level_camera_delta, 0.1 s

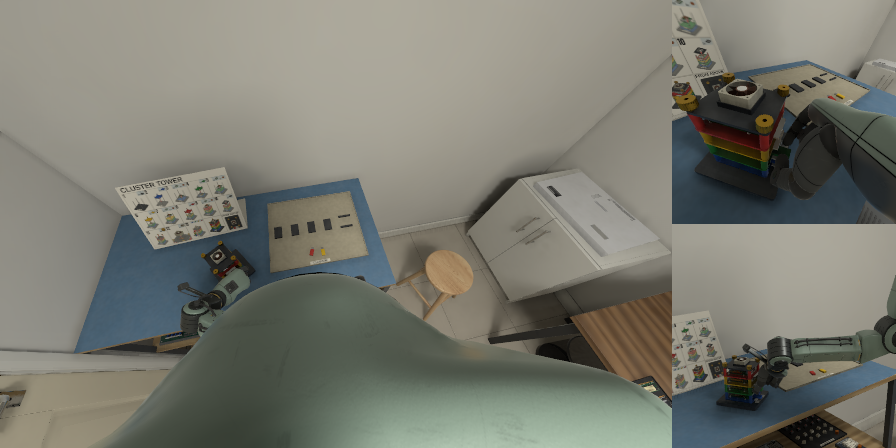R -406 885 291, -33 88 33, 71 1 70, 9, tips 23 37 129, 23 75 131, 8 54 75, -13 52 67. Base. Camera 941, 0 85 53, 100 0 0

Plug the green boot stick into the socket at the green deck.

R500500500500500500501t500499500i500501499m500498509r500499506 B500500500
